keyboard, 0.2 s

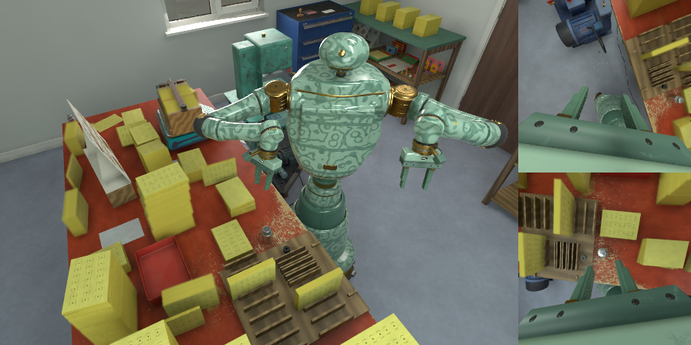R -23 827 829, -17 97 -17, -71 0 70, 39. L 471 747 724, -4 97 -25, -99 0 14, 58. Base. Camera 1156, -3 68 73, 100 4 0

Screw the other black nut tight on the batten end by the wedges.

B 10 20 2.8
